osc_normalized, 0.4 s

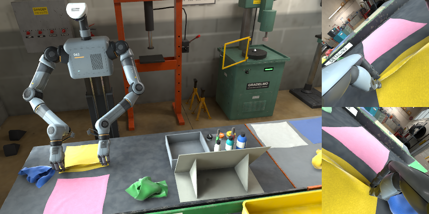R 600 -191 838, 1 0 -100, 100 -5 1, 1, tips 16 34 125, 24 51 125, 6 51 126, -13 40 67. L 602 39 838, 1 0 -100, -100 5 -1, 0, tips 17 -35 125, 24 -50 125, 6 -50 125, -13 -41 66. Base. Camera 1659 220 1782, -86 14 -50, 18 98 -4

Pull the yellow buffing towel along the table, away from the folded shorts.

[0.000, 0.000, 0.000, 0.000, 0.000, 0.000, 1.00, 0.021, 0.163, -0.070, -0.005, -0.076, -0.033, 0.000, -0.067, -0.044, 0.000, 0.000, -0.022, 0.000, 0.000, 0.000, 0.000, 0.000, 0.000, 1.00, 0.016, -0.112, -0.051, -0.001, 0.059, -0.028, 0.000, 0.056, -0.024, 0.001, 0.000, -0.028, 0.000, 0.000, 0.000]
